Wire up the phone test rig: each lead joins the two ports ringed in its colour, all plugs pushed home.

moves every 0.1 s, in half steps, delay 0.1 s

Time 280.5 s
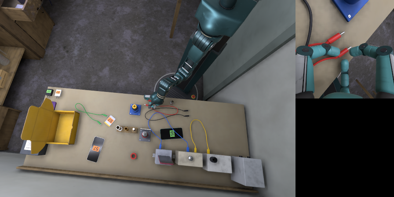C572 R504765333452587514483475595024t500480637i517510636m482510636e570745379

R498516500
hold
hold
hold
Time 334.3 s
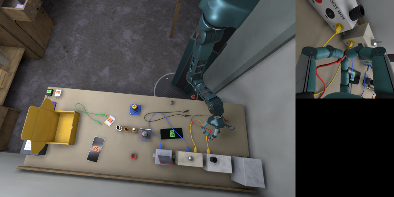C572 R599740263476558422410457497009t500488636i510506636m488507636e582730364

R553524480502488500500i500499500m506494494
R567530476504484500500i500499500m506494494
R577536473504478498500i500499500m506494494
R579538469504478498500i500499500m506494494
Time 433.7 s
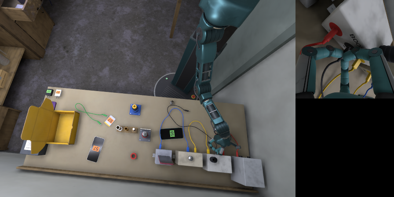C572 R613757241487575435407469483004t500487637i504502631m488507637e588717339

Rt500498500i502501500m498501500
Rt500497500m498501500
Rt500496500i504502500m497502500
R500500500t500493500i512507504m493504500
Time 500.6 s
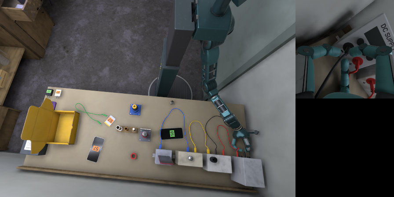C572 R662757242512512401409461484022t500481637i517510636m484509636e611743355

R500484568514500500500
R496480562518500501500
R492474552522500507500
R489470542526498513500
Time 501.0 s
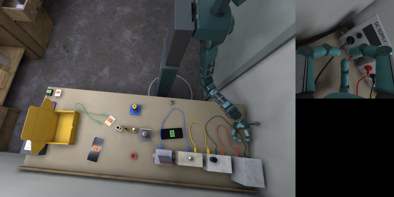C572 R662754256512523403409463480022t500481637i517510636m484509636e608748365

R487468536529498515500
R485466533529498515500
R487470528524498513500
R489476520518498511500
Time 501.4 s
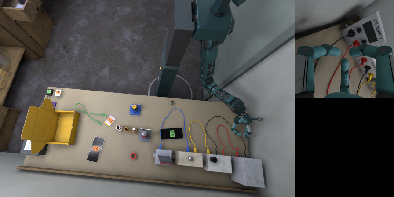C572 R659748265510543410414459471022t500481637i517510636m484509636e610747363

R494484514514500508500
R496490508508500504500
R500494502504500502500
R500498500
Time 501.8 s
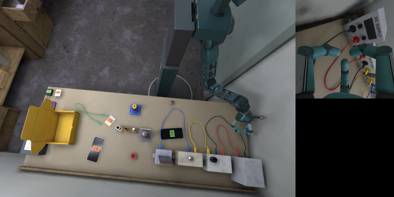C572 R657744269508553415416457466022t500481637i517510636m484509636e612745359

hold
hold
hold
R500494500
R500482500e500484500
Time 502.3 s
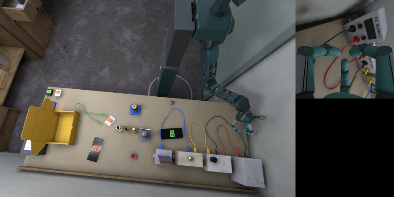C572 R657744269508553416416457465022t500481637i517510636m484509636e612745358

R500468500e498468500
R500458500e500458500
R500452500e502456496
R500450500e502456496
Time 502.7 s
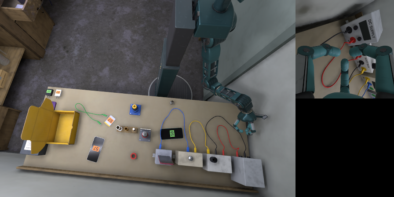C572 R657738269508553416417457465022t500481637i517510636m484509636e612739358

R500456500e500458498
R500460500e500460500
R500460500e500460500
R500458500e500458500
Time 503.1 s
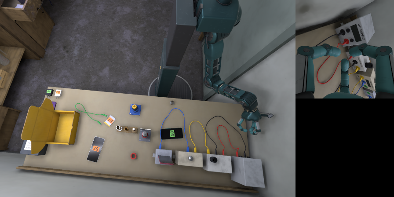C572 R657728269508553416416457465022t500481637i517510636m484509636e612730358

R500456500e500458500
R500458500e500458500
R500460500e500460500
R500460500e500460500
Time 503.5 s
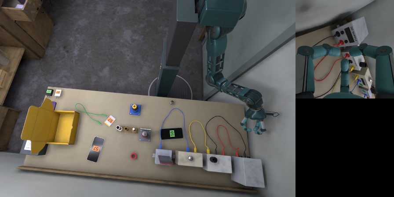C572 R657719269508553416416457465022t500481637i517510636m484509636e612721357

R500462500e498460502
R500460500e498458502
R500458502e500458500
R500460502e500460500
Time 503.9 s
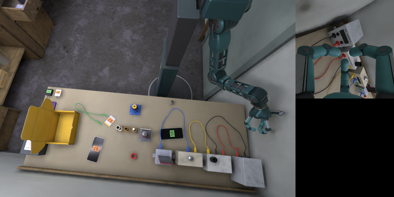C572 R657710269508553416416457465022t500481637i517510636m484509636e612712358

R500468500e498462504
R500480500e496470506
R500492500
hold
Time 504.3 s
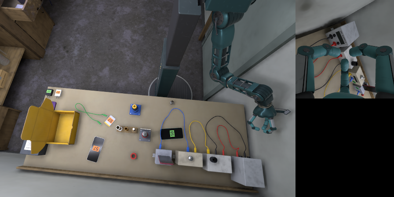C572 R657703269508553416416457465022t500481637i517510636m484509636e612704358

hold
hold
hold
hold
B496500500
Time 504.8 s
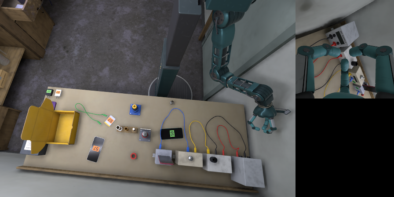C572 R657703269508553416417457465022t500481637i517510636m484509636e612704358

B490500499
B484500499
B479500499
B473500498
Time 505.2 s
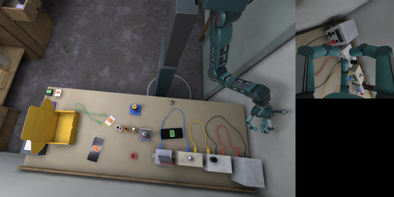C572 R652703269507553416417457466022t500481637i517510636m484509636e608704359

B467500498
B462500497
B457500497
B452500497
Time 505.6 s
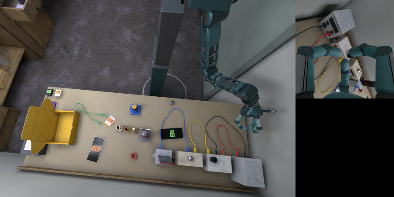C572 R637703270507553416416457466022t500481637i517510636m484509636e595704360

B447500497
B443500496
B440500496
B437500496
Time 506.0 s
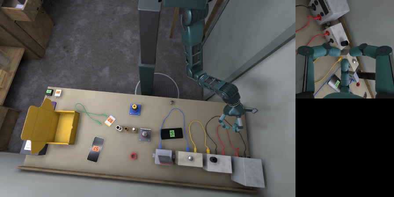C572 R612703272506553416416457467022t500481637i517510636m484509636e572704362

B434500495
B431501495
B428501495
B427500497
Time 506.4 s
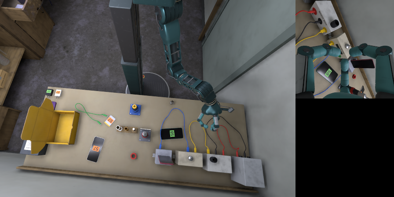C572 R581703273505553416415457468022t500481637i517510636m484509636e543704364

B426500497
B426500495
B425501495
B426501495
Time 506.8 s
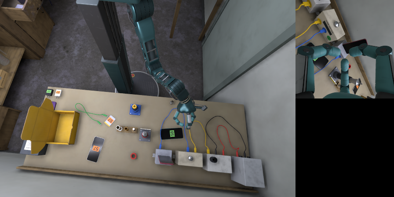C572 R548703277504553415415457469022t500481637i517510636m484509636e511704367

B427500496
B428500497
B430500496
B432500495
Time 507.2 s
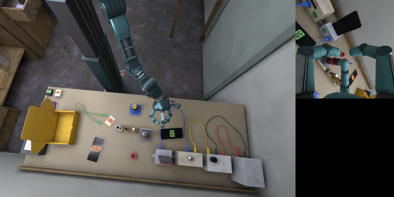C572 R515703280503553415415457470022t500481637i517510636m484509636e479704371

B435500496
B438500496
B441500496
B445500496
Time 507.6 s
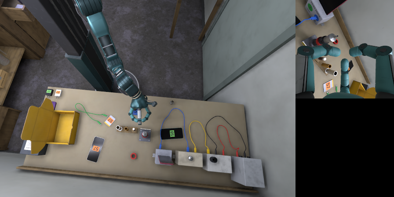C572 R486703283502553415414457471022t500481637i517510636m484509636e451704375

B450500496
B455500497
B460500497
B465500498
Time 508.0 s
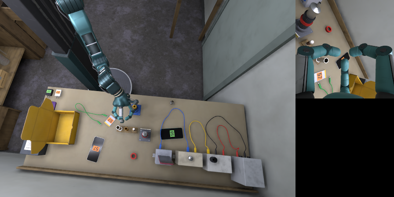C572 R464703286501553415414457472022t500481637i517510636m484509636e428704378

B470500498
B475500498
B481500499
B487500499
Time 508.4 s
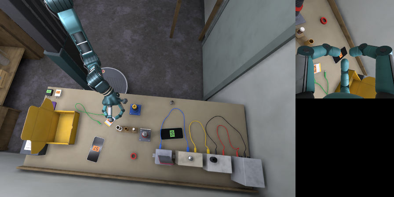C572 R451703287501553415414457472022t500481637i517510636m484509636e415704380

B493500500
hold
hold
hold
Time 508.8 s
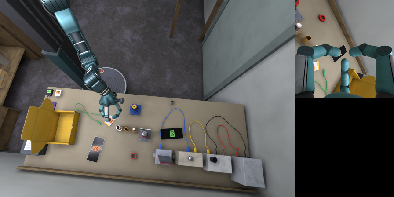C572 R448703288501553415414457473022t500481637i517510636m484509636e411704380

hold
hold
R492508502502496500500t500499500i501500500m499501500
R484518503502492500500
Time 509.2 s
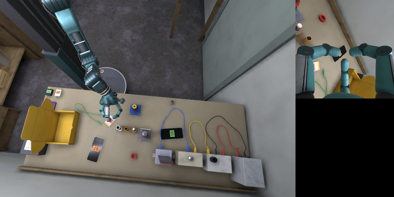C572 R448703288501553415414457472022t500481637i517510636m484509636e411704381

R468534503504488502500
R454548504506482502500
R442564506510474502500
R434572508512470502500
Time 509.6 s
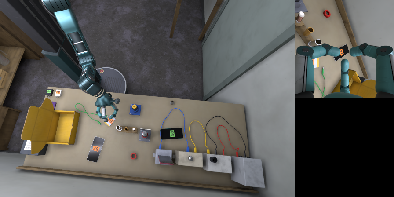C572 R441712289510557418418458461024t500480637i518510637m483510636e406706383

R430576508512470502500
R432578508510470502500
R436580508510470502500
R438580510512472504500
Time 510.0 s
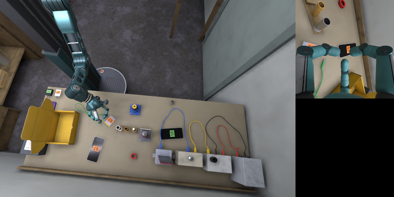C572 R427729291527563427430461440024t500480637i518510637m483510636e397707384

R446576512516474507500
R454574512520476513500
R462572513525480515500
R470568515525482515500
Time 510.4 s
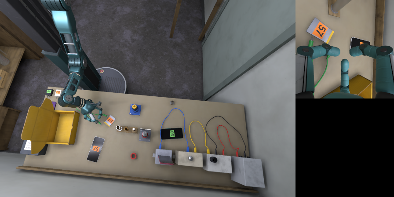C572 R416746293535573442445466424024t500480637i518510637m483510636e391705380

R478558515520484513500
R482546513516486511500
R486532508512492510500
R492518504508496506500
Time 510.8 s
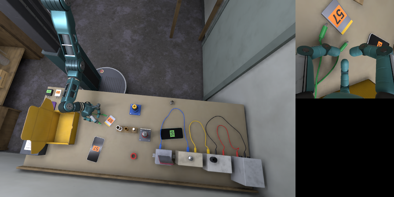C572 R411758297534584457457473414024t500480637i518510637m483510636e390701373

R498508502
hold
R500500502
hold
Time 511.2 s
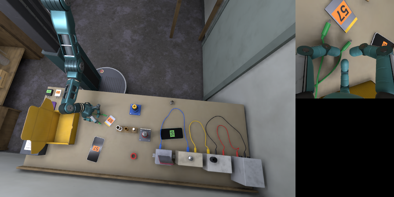C572 R411759297533585459459474413024t500480637i518510637m483510636e390700371

R500502500500498500500
R504508492500496500500
R507514482498494500500
R511518478498494500500
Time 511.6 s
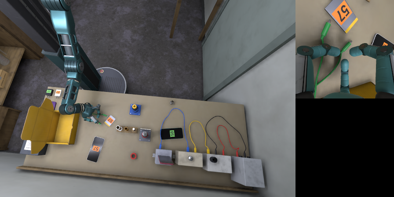C572 R411761296534585460461474412024t500480637i518510637m483510636e390699370

R511520480500492500500
R508520486
R504518494
R502516500
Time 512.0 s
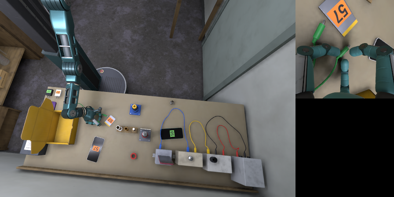C572 R413765293536585461464474410024t500480637i518510637m483510636e390694363

R500514500
R500510500
Rt500499500
hold
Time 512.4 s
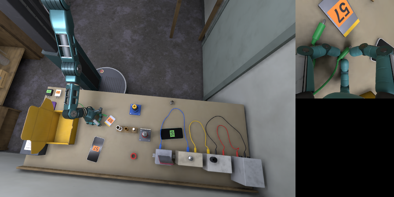C572 R413767292535585461464473410023t500480636i518510637m483510636e390692361

Rm499501501
Rt500502500i497499500m501499501
Rt500505501i496497500m503498501
hold
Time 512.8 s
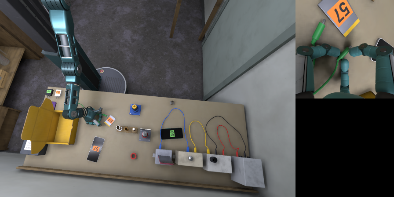C572 R413767292535585461464474410022t500481636i516510637m484509636e391692361

Rt500504500i495497500m504498500
R504508502500500498500t500504500i495497500m504498500
Rt500504500m504498500
Rt500501500i499500500m504498501
